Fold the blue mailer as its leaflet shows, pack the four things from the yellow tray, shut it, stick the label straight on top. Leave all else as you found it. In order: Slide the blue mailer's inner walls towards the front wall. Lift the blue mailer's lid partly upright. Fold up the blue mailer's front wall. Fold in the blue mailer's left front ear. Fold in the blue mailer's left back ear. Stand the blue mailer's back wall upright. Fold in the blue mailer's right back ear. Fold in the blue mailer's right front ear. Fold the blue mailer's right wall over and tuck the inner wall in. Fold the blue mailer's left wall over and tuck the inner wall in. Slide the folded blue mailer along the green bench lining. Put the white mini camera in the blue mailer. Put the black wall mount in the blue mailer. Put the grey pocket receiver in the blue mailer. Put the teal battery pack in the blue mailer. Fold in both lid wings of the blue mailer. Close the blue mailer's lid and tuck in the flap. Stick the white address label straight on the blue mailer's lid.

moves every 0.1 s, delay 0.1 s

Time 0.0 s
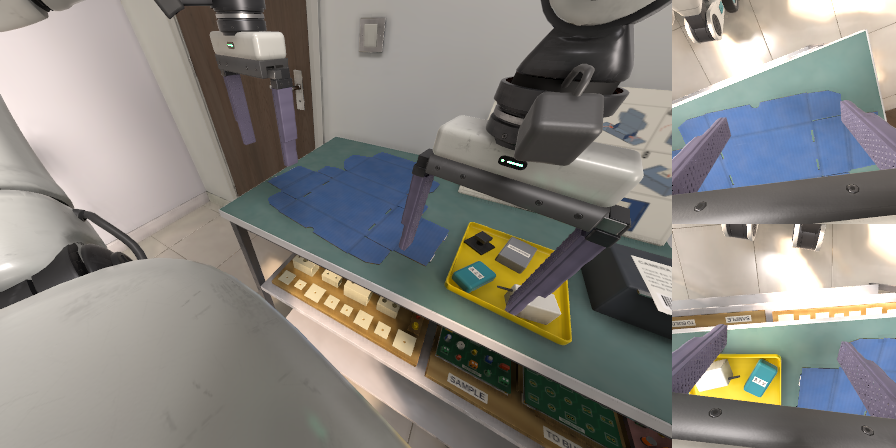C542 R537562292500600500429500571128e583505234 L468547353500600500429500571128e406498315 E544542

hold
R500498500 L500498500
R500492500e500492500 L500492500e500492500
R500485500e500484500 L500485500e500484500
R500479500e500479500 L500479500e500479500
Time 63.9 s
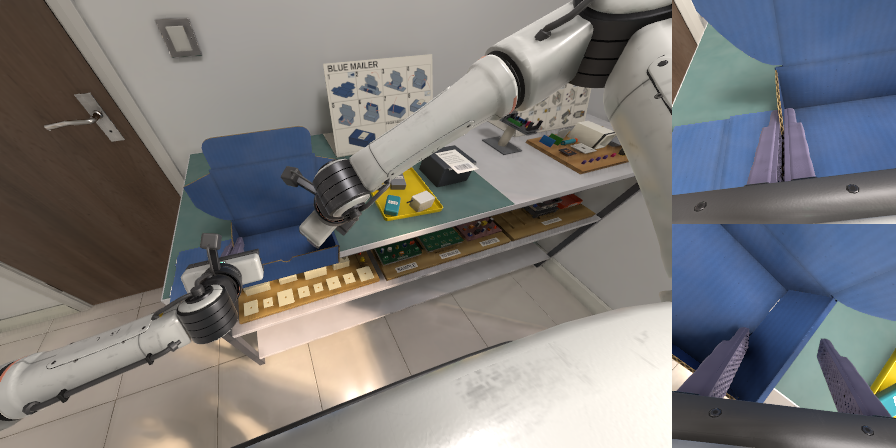C549 R493607340490586551561465571080e563508313 L438614335477550583596500527002e387578245 E483549

R499498507511488490500
R498497507511488489500
R498498505509487489500e486499500
R498500503506486488500e493506502
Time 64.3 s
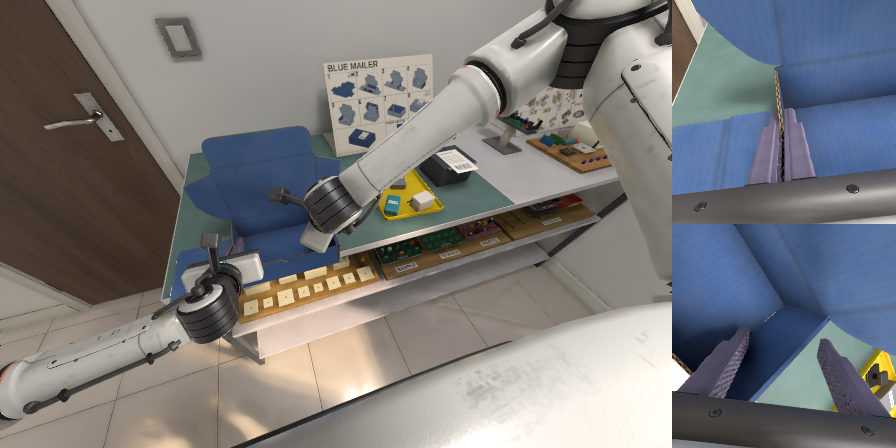C549 R492606342492578561540446574079e557508313 L439614335477550583596500526002e387578245 E483549

R497501501505486487500
R497501501504487486500
R498501501503487486500
R500501501503488486500
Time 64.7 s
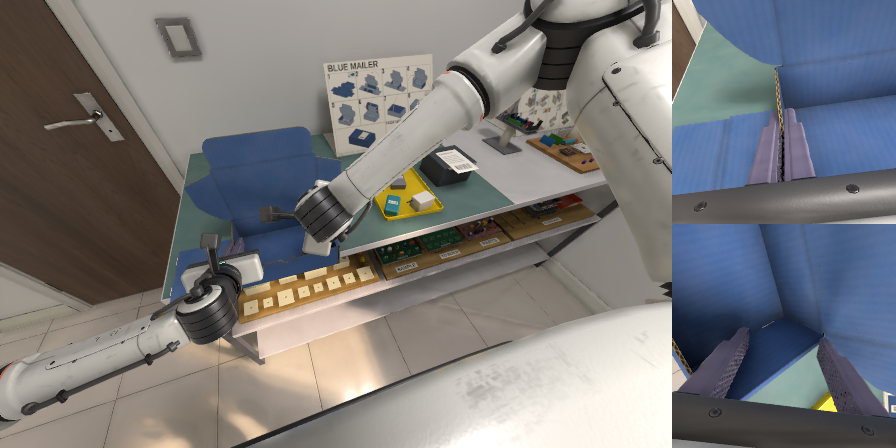C549 R490605343494576564517437576079e553508313 L439614334477550584597500526002e387578245 E483549

R502501500503489485500
R503501501502490485500e490500499 L498500500
R505502501501493490500e501506503 L495500499
R507502501e508507504 L492500498
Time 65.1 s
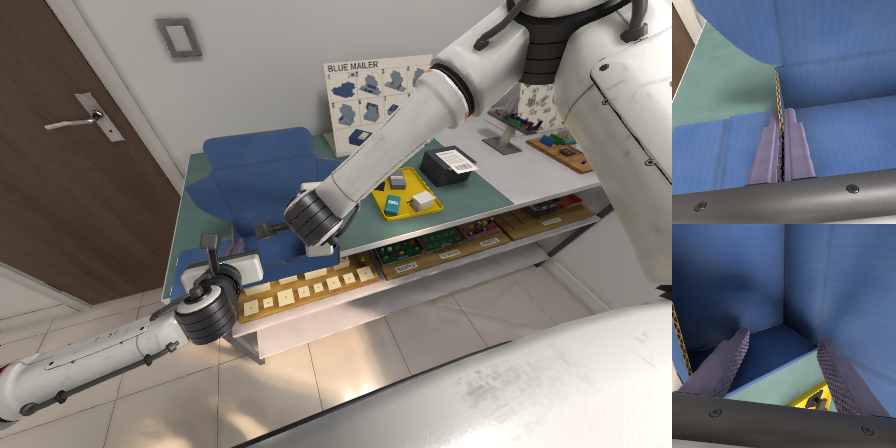C549 R490605344498575566491434574079e548507312 L438614334478550584597500525002e386577244 E483549

R509502501e509504503 L491500497
R512502503 L488500497
R514502504 L485500497
R517503505 L484500497
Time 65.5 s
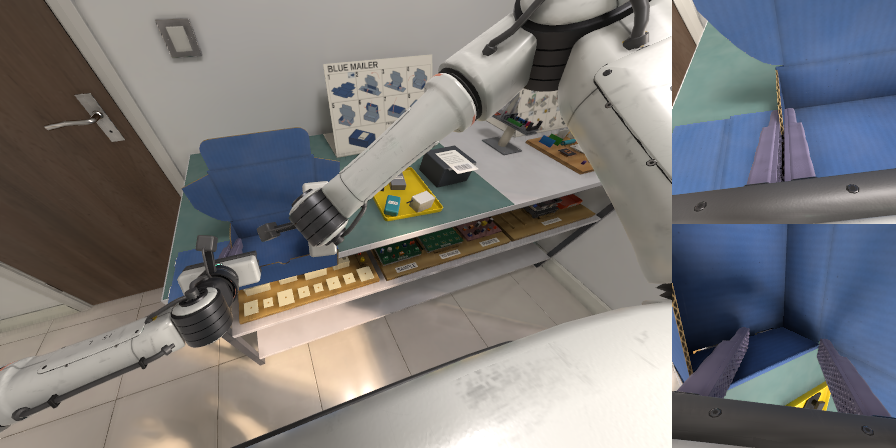C549 R490605343494575566491434575079e552508313 L437614334478550584597499526002e385577243 E483549

R518504506 L484500497
R518504506
hold
hold
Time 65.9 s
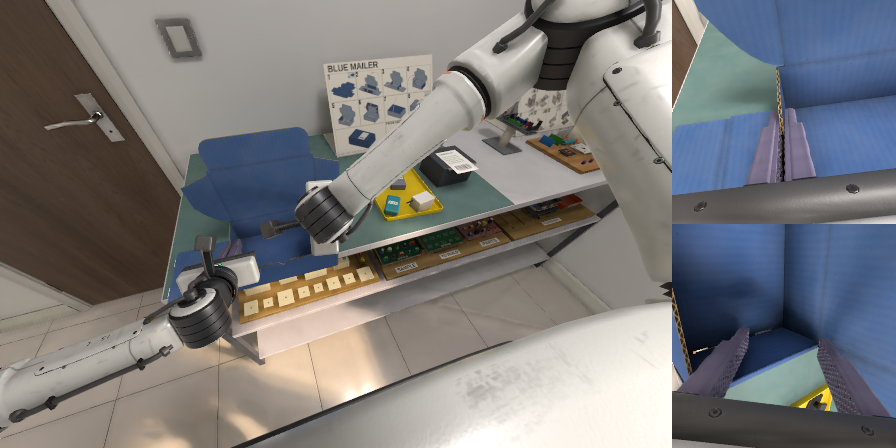C549 R491604343493576565493434575080e554508313 L437614333478550584597499526003e385577243 E483549

R515509505 L486501499
R512513503 L489501500
R511515504 L490500500
R511518504 L491500500
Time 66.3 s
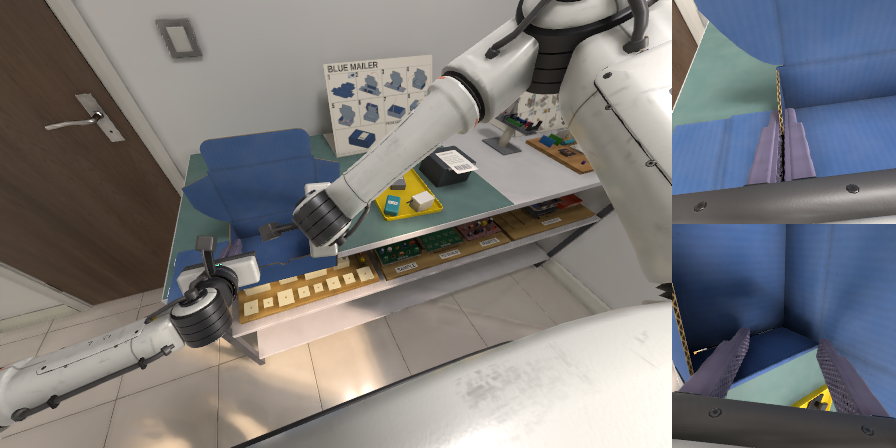C549 R490605343494575566493434575078e552509314 L437614334478550584597500526003e385577244 E483549

R510522505500501494503 L492500501
R510520505e497517505 L493500500
R509524505e499521506 L494501500
R508527505e500522506 L495501501
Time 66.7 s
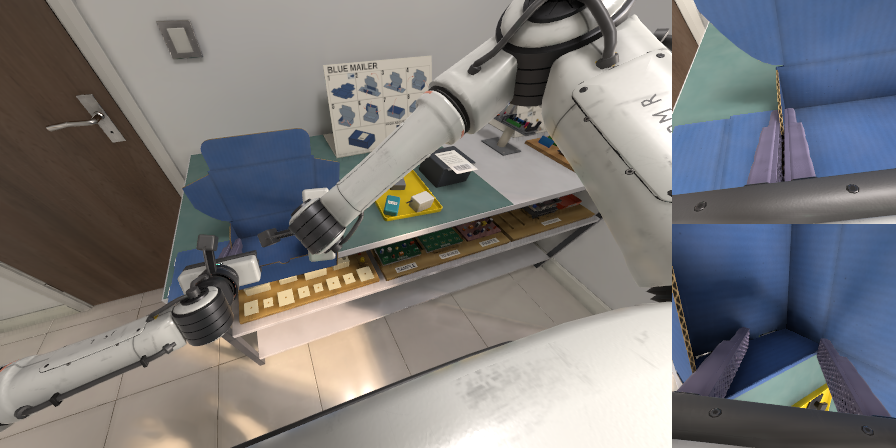C549 R490608344496573568492431572080e550513315 L437614334477550584597500526002e385577245 E483549

R508527505
R508527505
hold
hold
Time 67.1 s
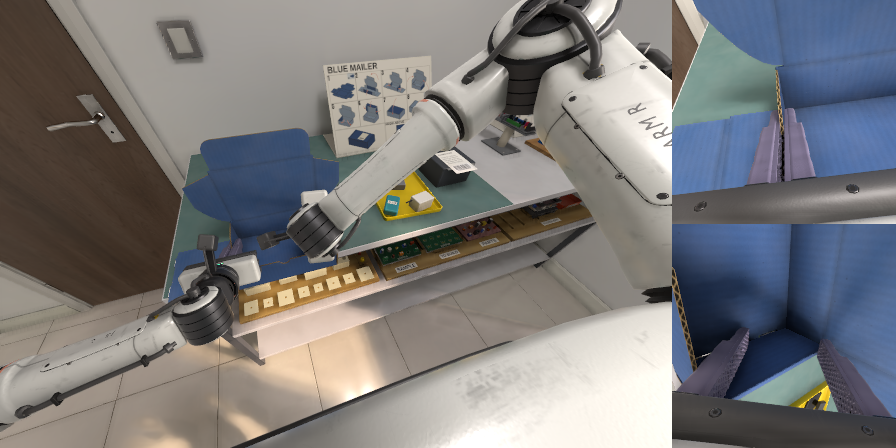C549 R490608345497572569491431572080e549515316 L437614335477550584597500526002e385578245 E483549

hold
hold
R508526503492501494500
R508525502490502492500
R508524501487502490500
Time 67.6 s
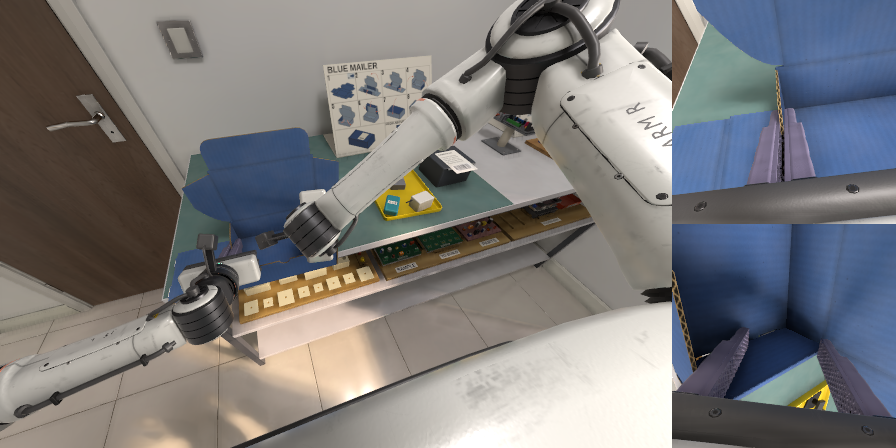C549 R490608345499573569490431572080e549515316 L437614335477551583596500526002e385577245 E483549

R509523499486502489500
R509524498487501491500
R509524498
hold
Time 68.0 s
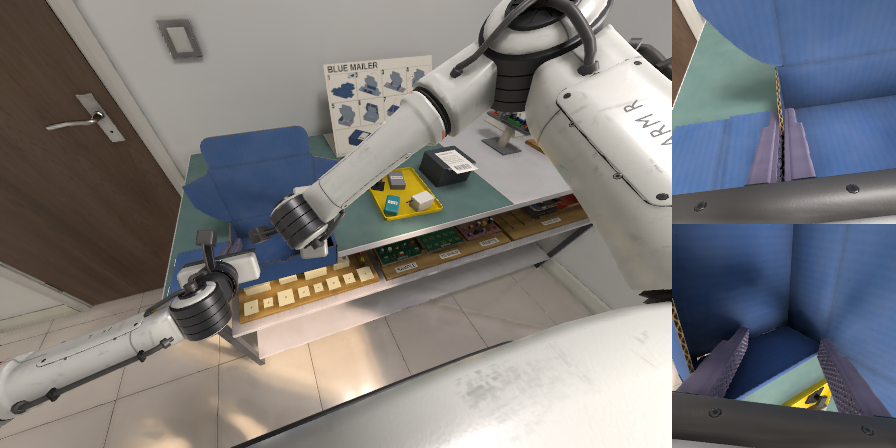C549 R490608344505575566490435575081e546514315 L437614334478552582596500526002e385577245 E483549

hold
R505514500492499500503 L496500503501501500537
R503507499494499506500 L499500503
R500500498496499509500 L501500503
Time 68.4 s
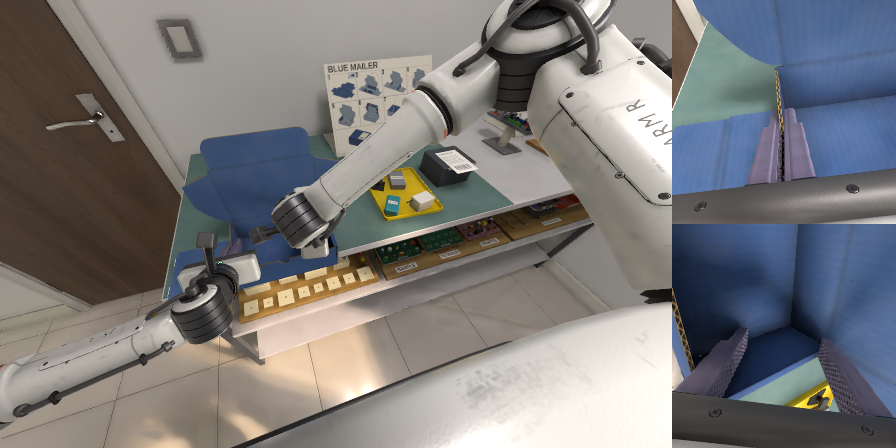C549 R490608343501576565491436576084e549513315 L437614334478551583597500526002e385577244 E483549

R499494498497500510500 L503497501501501500500
R499492496496505511500 L502479495503507501500
R503496496494511510500 L501461489506513501500
R507500499492515509500 L501459485507517499500
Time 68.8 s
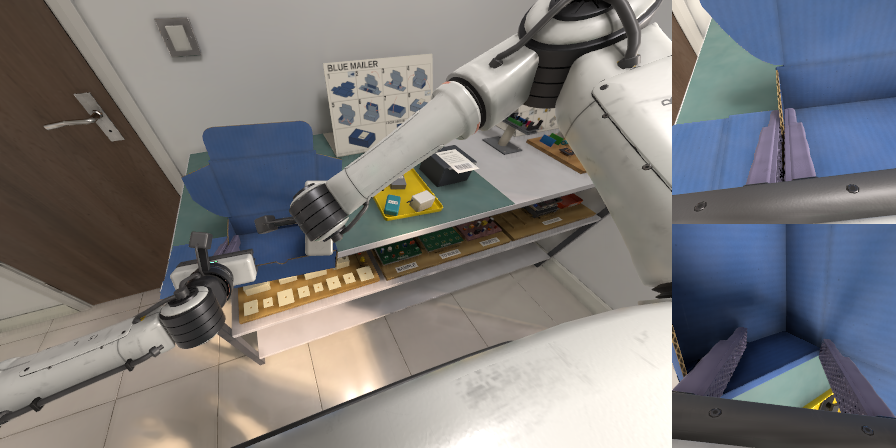C549 R489605341493578562504438578084e555513315 L437608333481548586598502521004e384575243 E483549

R508502500491516509500 L498467485507520498500
R505501497492515510500e512503501 L495481489505520499500
R504501497493515510500e510501500 L495492491504519499500
R504501497493515509500e509503500 L494498492503519499500
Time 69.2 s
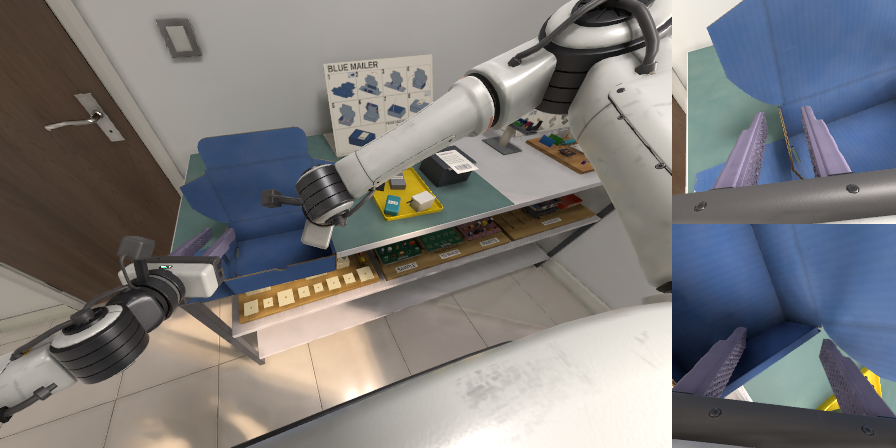C549 R492605341495584554531450581085e562515315 L436596328506541591600500493039e370563228 E483549

R504502497493515509500 L493500492503519499500
R503503497493515508500 L492500491503519499500
R502505497493516507500 L493500491502519499500
R502506496494516506500 L493501492502519499500
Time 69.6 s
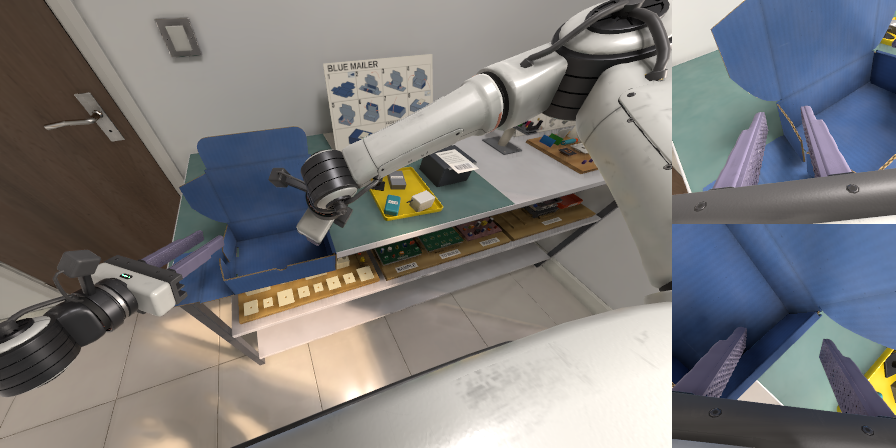C549 R494606339495589545558465574085e566518316 L432596323535537586593500463039e364550208 E483549

R502506497494516506500 L494502492502519499500
R502506497493516506500 L495502493503518498500
R502506497493516507460 L496502495503518499500
R501507497494516507460 L497506495500519501500
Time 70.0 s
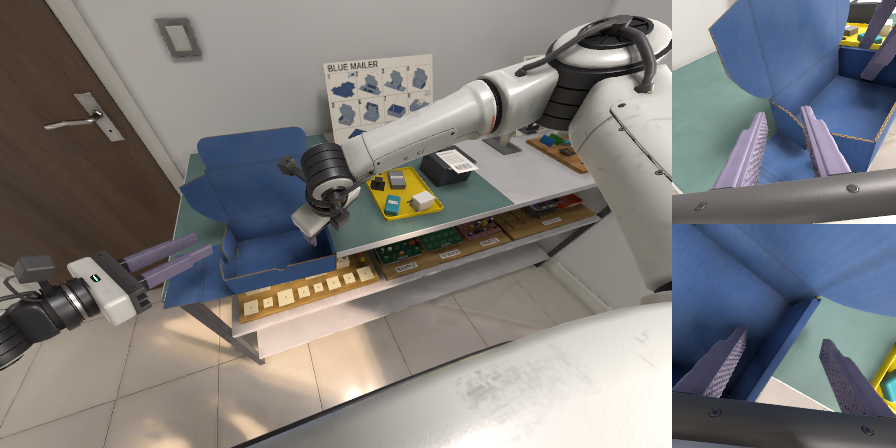C549 R495609338497593537578479559085e568521316 L429597320558533575579500439039e363544207 E483549

R501507497494516507460 L498508496498518502510
R501506497494516507500 L500511497498518503500
R502506496493515506469 L501513498498518503500
R502506497493515506500e506505500 L502513500497518503500
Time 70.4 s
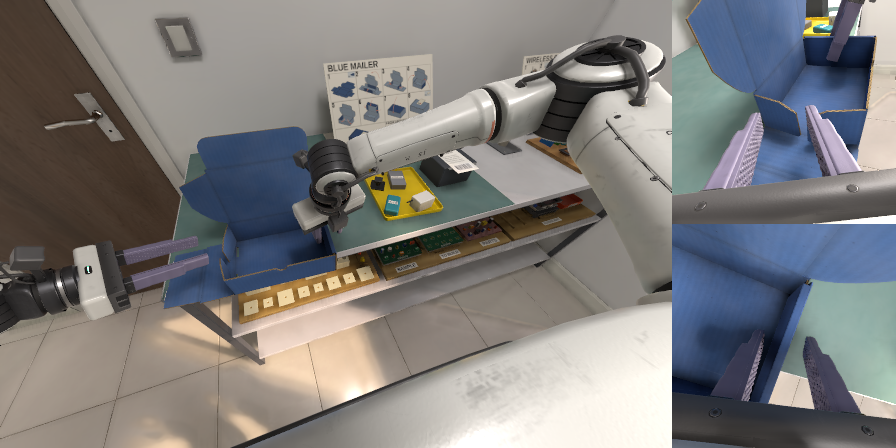C549 R495611336495595530591492540045e570525316 L428601319575537555559501419049e364543216 E483549

R501506497494515506462e506504500 L502512501497518503500e505507532
R501504498497509504500 L503512501498518503500e507509533
R501502499499503501500 L505512500498517503500e508505532
L513509504499513502500
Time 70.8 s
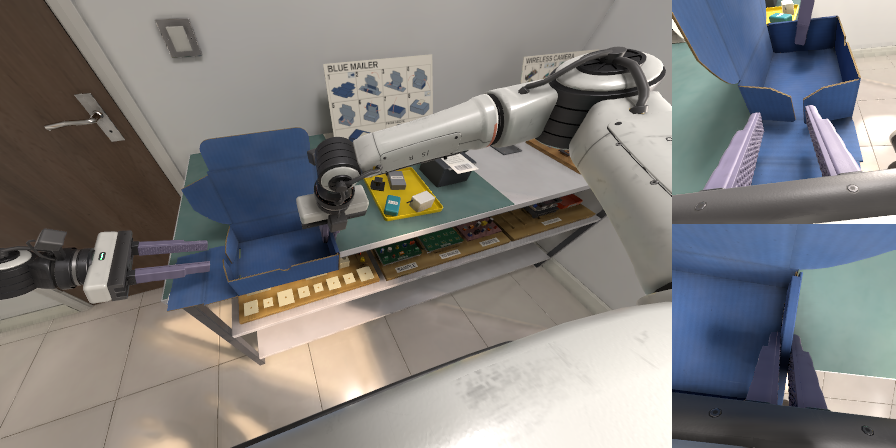C549 R495613336493596525596500526009e572526316 L429606319584541534538500407049e366546227 E483549

L522508507499509502540
L530505509499505501540
L533502510500502500540
L534501510500500500540
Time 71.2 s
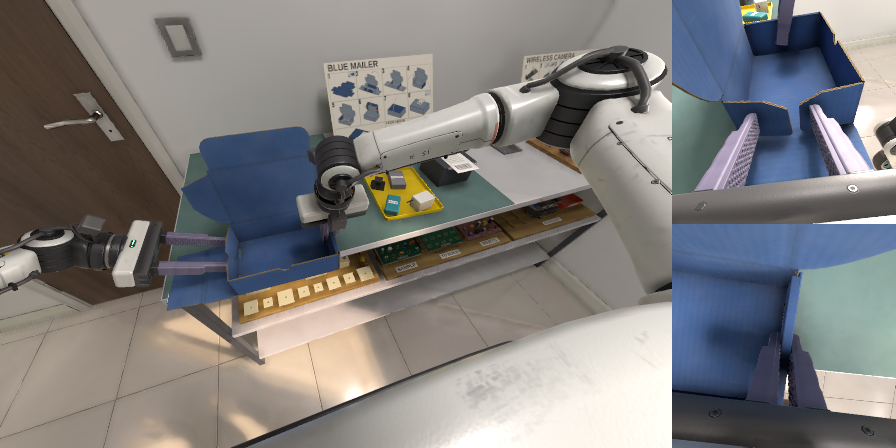C549 R495612336493596525597500526009e572526316 L441609323587543523526500403080e371548240 E483549

L533500510500499500530
L522499507
hold
R498501499
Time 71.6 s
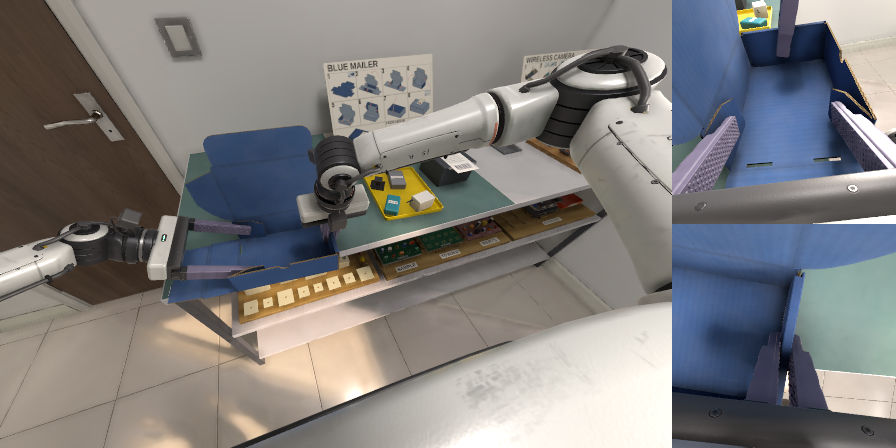C549 R496612336494597525597500525010e572526316 L450609325587544524526500404109e373549243 E483549

hold
hold
L500500500
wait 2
L487500497500500500490e498497497
L474500493500500500490e495495491
